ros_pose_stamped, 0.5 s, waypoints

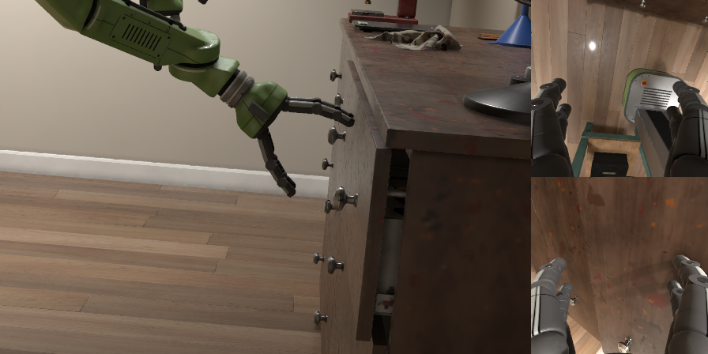R 564 38 98, 83 0 -56, 56 1 83, 126, tips 18 -74 147, 18 74 146, -18 73 147, -18 -74 147. L 263 373 183, 10 -5 -99, 15 -99 6, 126, tips 18 74 147, 18 -74 147, -18 -74 147, -18 74 147. Camera 528 -1364 411, -3 97 -25, 100 5 7
right_pose: {position: {x: 0.5638, y: 0.0379, z: 0.0982}, orientation: {x: 0.623, y: 0.627, z: 0.330, w: 0.331}}
right_gripper: {position: 0.1261}
right_thumb: {thumb_x: 0.0184, thumb_y: -0.0740, thumb_z: 0.1466}
right_index: {index_x: 0.0184, index_y: 0.0738, index_z: 0.1462}
right_middle: {middle_x: -0.0184, middle_y: 0.0727, middle_z: 0.1472}
right_ring: {ring_x: -0.0184, ring_y: -0.0737, ring_z: 0.1467}
left_pose: {position: {x: 0.2635, y: 0.3726, z: 0.1825}, orientation: {x: 0.996, y: 0.074, z: 0.049, w: 0.028}}
left_gripper: {position: 0.1261}
left_thumb: {thumb_x: 0.0184, thumb_y: 0.0740, thumb_z: 0.1466}
left_index: {index_x: 0.0184, index_y: -0.0741, index_z: 0.1465}
left_middle: {middle_x: -0.0184, middle_y: -0.0741, middle_z: 0.1465}
left_ring: {ring_x: -0.0184, ring_y: 0.0741, ring_z: 0.1465}

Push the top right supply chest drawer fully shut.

right_pose: {position: {x: 0.5894, y: 0.0393, z: 0.0977}, orientation: {x: 0.623, y: 0.628, z: 0.330, w: 0.330}}
right_thumb: {thumb_x: 0.0184, thumb_y: -0.0738, thumb_z: 0.1467}
right_index: {index_x: 0.0184, index_y: 0.0735, index_z: 0.1464}
right_middle: {middle_x: -0.0184, middle_y: 0.0745, middle_z: 0.1460}
right_ring: {ring_x: -0.0184, ring_y: -0.0736, ring_z: 0.1467}
left_pose: {position: {x: 0.2636, y: 0.3728, z: 0.1823}, orientation: {x: 0.996, y: 0.074, z: 0.050, w: 0.027}}
